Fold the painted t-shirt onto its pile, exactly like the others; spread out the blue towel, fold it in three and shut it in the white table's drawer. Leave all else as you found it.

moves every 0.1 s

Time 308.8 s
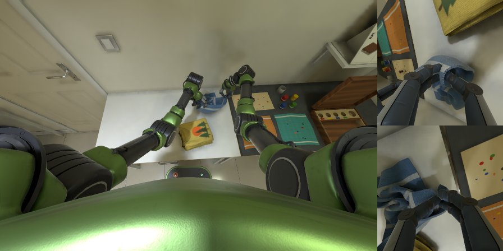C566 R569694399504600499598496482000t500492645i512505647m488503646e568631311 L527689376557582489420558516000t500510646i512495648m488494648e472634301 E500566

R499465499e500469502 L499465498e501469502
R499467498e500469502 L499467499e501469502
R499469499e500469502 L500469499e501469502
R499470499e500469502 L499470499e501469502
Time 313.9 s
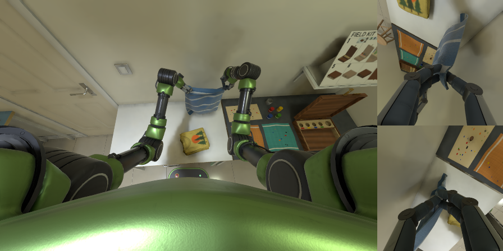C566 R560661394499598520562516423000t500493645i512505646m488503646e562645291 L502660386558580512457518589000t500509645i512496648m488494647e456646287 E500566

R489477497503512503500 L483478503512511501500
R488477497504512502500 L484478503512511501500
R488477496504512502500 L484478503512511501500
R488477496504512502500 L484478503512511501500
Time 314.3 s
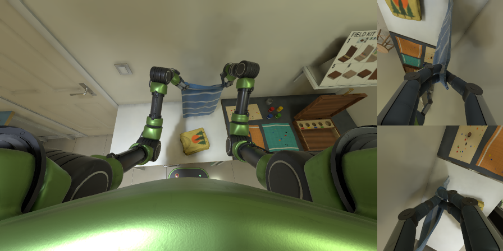C566 R556653393499597524550522416000t500493645i512505646m488502646e560646290 L496652388559579515470504595000t500509645i512496648m488495647e454647286 E500566

R488477496504512503500 L484478502512511501500
R487477497504512503500 L484478502512511501500
R487478497504511503500 L485478502512510501500
R488480498503510502500 L486480502510509500500
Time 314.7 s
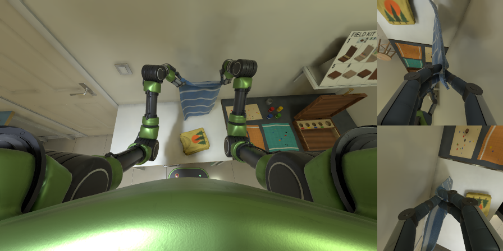C566 R552646393500596528537526411000t500493645i512505646m488502646e558646290 L491646389560578518482491598000t500509645i512496648m488495647e451647287 E500566

R490483498503508502500 L489483501509508500500
R493487498502506501500 L491487500506506500500
R495491498501504501500m500486492 L494491499504504500500
hold
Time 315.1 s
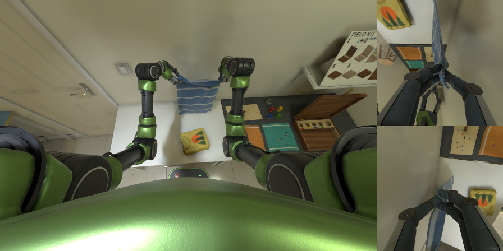C566 R550641393500595531530529409000t500493644i512505646m488498644e556645290 L488641389561576520489484598000t500509645i512496648m488495647e450646287 E500566

L499497499501501500500
R500499499500501500500
R500499499 Lt500473484
hold
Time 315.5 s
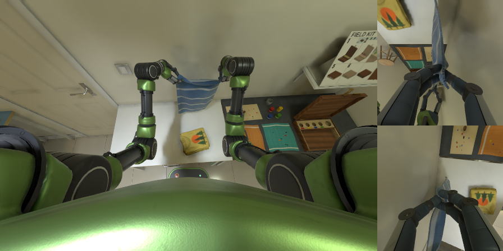C566 R550641393500595531529529409000t500493644i512505646m488498644e556645290 L488641390561576520490483598000t500509645i512496648m488495647e450646287 E500566

hold
hold
hold
hold
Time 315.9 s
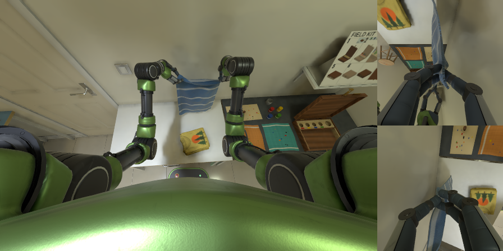C566 R549641393501595531529529409000t500493644i512505646m488498644e556645291 L488641390561576520490483598000t500509645i512496648m488495647e450646287 E500566

hold
hold
hold
hold
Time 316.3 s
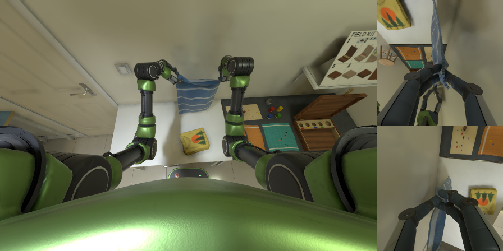C566 R549641393501595531529529409000t500493644i512505646m488498644e556645291 L488641390561576520490483598000t500509645i512496648m488495647e450646287 E500566

hold
hold
hold
hold
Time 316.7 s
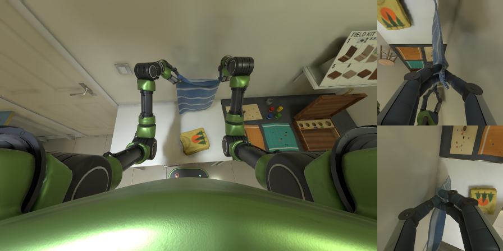C566 R549641393501595531529529409000t500493644i512505646m488498644e556645291 L488641390561576520490483598000t500509645i512496648m488495647e450646287 E500566

hold
hold
hold
hold
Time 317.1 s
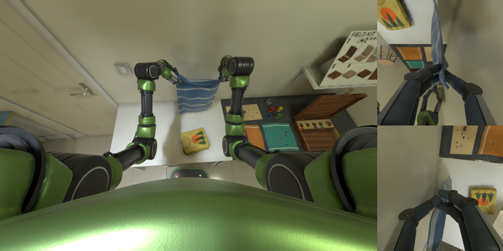C566 R549641393501595531529529409000t500493644i512505646m488498644e556645291 L488641390561576520490483598000t500509645i512496648m488495647e450646287 E500566

hold
hold
hold
hold
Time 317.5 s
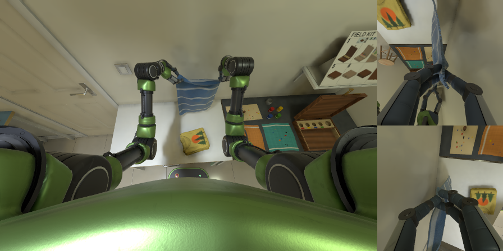C566 R549641393501595531529529409000t500493644i512505646m488498644e556645291 L488641390561576520490483598000t500509645i512496648m488495647e450646287 E500566

hold
hold
hold
hold
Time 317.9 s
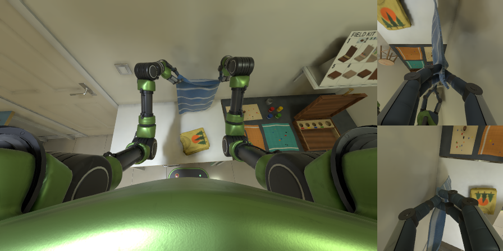C566 R549641393501595531529529409000t500493644i512505646m488498644e556645291 L488641390561576520490483598000t500509645i512496648m488495647e450646287 E500566

hold
hold
hold
B500501500
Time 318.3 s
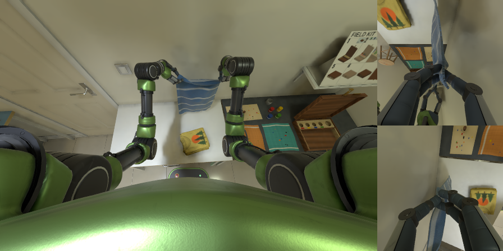C566 R549641393501595531529529409000t500493644i512505646m488498644e556645291 L488641390561576520490483598000t500509645i512496648m488495647e450646287 E500566

B500507500
B499517500
B499528500
B498538500
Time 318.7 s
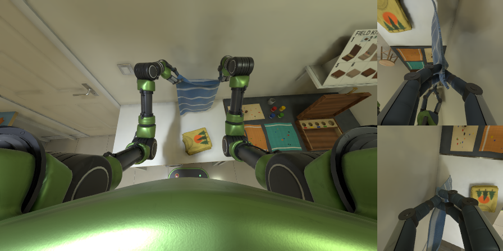C566 R548641393500595531529529409000t500493644i512505646m488498644e555645290 L487641389561577520490483598000t500509645i512496648m488495647e449646287 E500566

B498547500
B498555499
B498560499
B498563499
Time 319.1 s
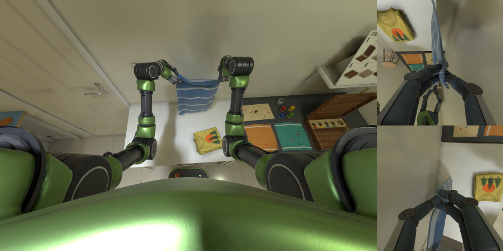C566 R549641393501595531529529409000t500493644i512505646m488498644e556645291 L488641390561576520489483598000t500509645i512496648m488495647e449646287 E500566

B498565500
B498565500
B497563500
B497559500
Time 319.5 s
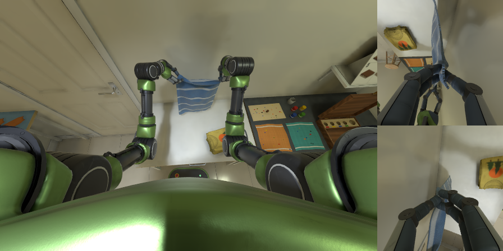C566 R550641393501595531529529409000t500493644i512505646m488498644e556645290 L488641389562576520490483598000t500509645i512496648m488495647e450646287 E500566

B498553500
B499546499
B499538499
B499528500
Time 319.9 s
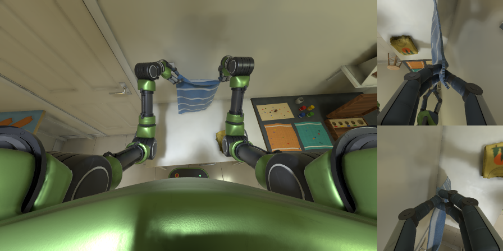C566 R550641393501595531529529409000t500493644i512505646m488498644e559645291 L489641390562576520490483598000t500509645i512496648m488495647e453646288 E500566

B499517500
hold
hold
hold
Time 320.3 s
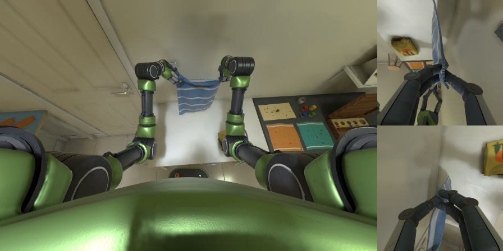C566 R550641393501595531529529409000t500493644i512505646m488498644e557645291 L489641390562576520490483598000t500509645i512496648m488495647e450646287 E500566

hold
hold
hold
hold
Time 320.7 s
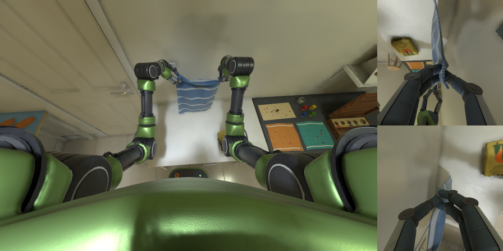C566 R549641393501595531529529409000t500493644i512505646m488498644e556645290 L488641390561576520490483598000t500509645i512496648m488495647e450646287 E500566

hold
hold
hold
hold
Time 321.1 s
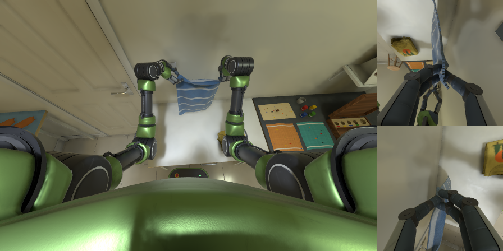C566 R549641393501595531529529409000t500493644i512505646m488498644e556645291 L488641390561576520490483598000t500509645i512496648m488495647e450646287 E500566

hold
hold
hold
hold
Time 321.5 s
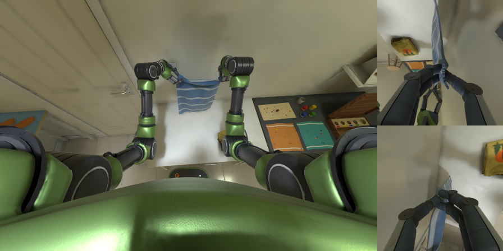C566 R550641393501595531529529409000t500493644i512505646m488498644e556645291 L488641390561576520490483598000t500509645i512496648m488495647e450646287 E500566

hold
hold
hold
hold
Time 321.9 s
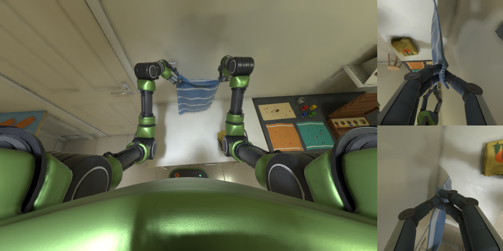C566 R549641393501595531529529409000t500493644i512505646m488498644e556645291 L488641390561576520490483598000t500509645i512496648m488495647e450646287 E500566

hold
hold
hold
hold
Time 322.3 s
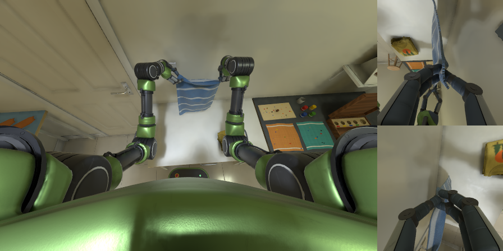C566 R550641393501595531529529409000t500493644i512505646m488498644e556645291 L488641390561576520490483598000t500509645i512496648m488495647e450646287 E500566

hold
hold
hold
hold
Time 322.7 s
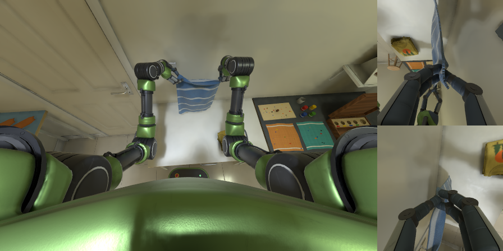C566 R549641393501595531529529409000t500493644i512505646m488498644e556645291 L488641390561576520490483598000t500509645i512496648m488495647e450646287 E500566

hold
hold
hold
hold
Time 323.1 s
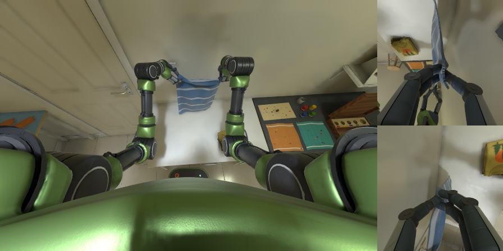C566 R549641393501595531529529409000t500493644i512505646m488498644e556645291 L488641390561576520490483598000t500509645i512496648m488495647e450646287 E500566

Re500502504 Le500502503
hold
R500498499e500506507 L500498499e500506507
Re500507509 Le501508508
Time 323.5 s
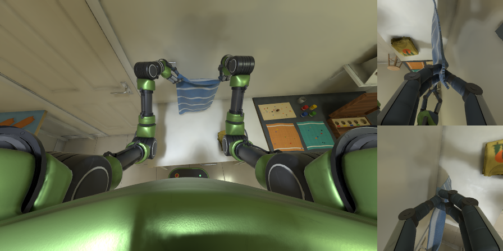C566 R549639393501595531529529409000t500493644i512505646m488498644e556645291 L488639390561576520490483598000t500509645i512496648m488495647e450646288 E500566

Re500510511 Le501511510
Re500511512 Le501512511
Re500512513 Le501514512
Re500513514 Le501515513
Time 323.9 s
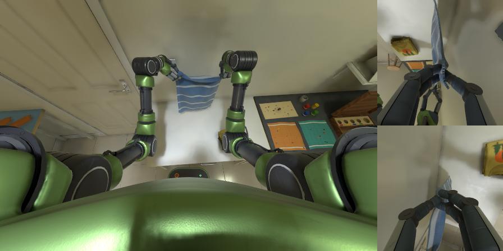C566 R550635393501595531529529409000t500493644i512505646m488498644e556643294 L488634390561576520489483598000t500509645i512496648m488495647e450645291 E500566

Re500514516 Le501516514
Re500515518 Le501517516
Re500516519 Le501518517
Re499516520 Le501518518
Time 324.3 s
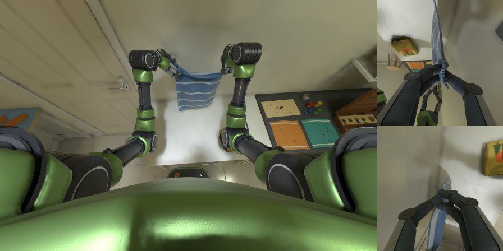C566 R550626393501595531529529409000t500493644i512505646m488498644e556640299 L488626390561576520489483598000t500509645i512496648m488495647e450642295 E500566

Re499516520 Le501518519
Re499515521 Le501517519
Re500515520 Le501517519
Re500514520 Le501516519
